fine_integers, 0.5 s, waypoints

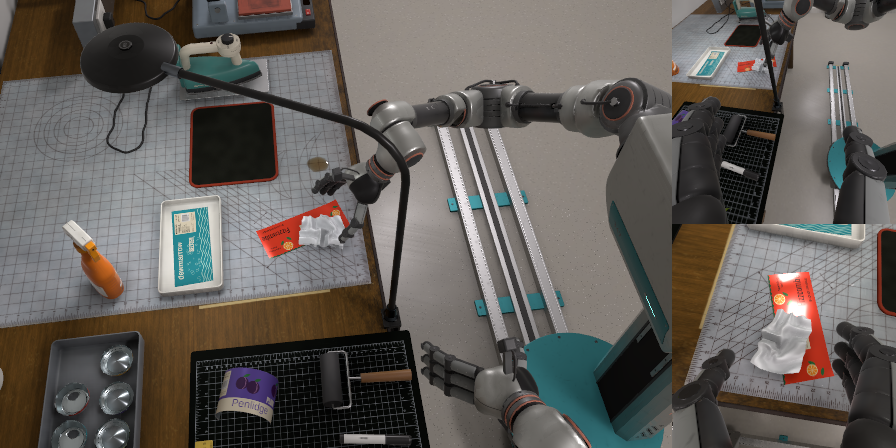R 633 -313 83, 62 6 -79, 22 -97 10, 109, tips 0 -64 145, 23 63 147, 0 63 147, -23 63 147. L 461 135 294, 17 -81 -56, -99 -12 -12, 126, tips 0 76 145, 23 -74 147, 0 -74 147, -23 -74 147. Camera 708 529 1281, -5 -56 -83, -99 12 -2
63273,-31285,8348,29193,3828,10187,10937,0,-6418,14513,2303,6290,14691,0,6290,14691,-2303,6290,14691,46134,13548,29435,17266,-16344,10425,12610,0,7576,14485,2303,-7410,14652,0,-7410,14652,-2303,-7410,14652

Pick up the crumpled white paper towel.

64185,-31308,6825,29186,3831,10205,10965,0,-6457,14502,2303,6329,14682,0,6328,14682,-2303,6328,14682,46108,13530,29446,17262,-16342,10430,12610,0,7576,14485,2303,-7410,14652,0,-7410,14652,-2303,-7410,14652
